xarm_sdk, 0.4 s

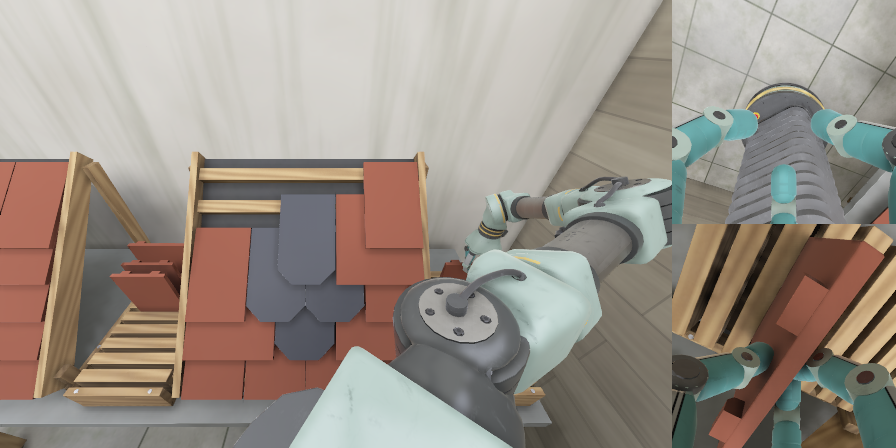R 5 -748 961, 0 0 -100, -56 83 0, 7, tips 0 -16 146, 5 7 145, -7 7 144. L 290 520 1168, 0 0 -100, 100 0 0, 40, tips 0 28 147, 24 -14 147, -24 -14 147. Base. Head -56 38. Camera 70 -72 1548, 45 -65 -62, -82 -57 0
right.set_servo_cartesian([4.9, -747.5, 961.0, -179.7, 0.0, -145.7])
right.set_gripper_position(39)
right.move_thumb(0.0, -16.0, 146.4)
right.move_index(5.4, 6.5, 145.1)
right.move_middle(-6.9, 6.5, 144.2)
left.set_servo_cartesian([290.3, 519.9, 1168.1, 179.8, 0.1, 89.8])
left.set_gripper_position(242)
left.move_thumb(0.0, 28.4, 146.6)
left.move_index(24.2, -14.1, 146.7)
left.move_middle(-24.3, -14.3, 146.7)
base.move(0.0, 0.0, 0.0)
head.move(-55.6, 37.9)

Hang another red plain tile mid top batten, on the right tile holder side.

right.set_servo_cartesian([5.8, -748.0, 975.9, -179.7, 0.0, -145.7])
right.set_gripper_position(135)
right.move_thumb(0.0, 12.6, 128.1)
right.move_index(-19.1, -14.7, 120.8)
right.move_middle(17.1, -13.7, 121.9)
left.set_servo_cartesian([290.4, 519.0, 1168.5, 179.9, 0.2, 89.8])
left.set_gripper_position(244)
left.move_thumb(0.0, 28.5, 146.7)
left.move_index(24.1, -14.0, 146.8)
left.move_middle(-24.4, -13.9, 147.0)
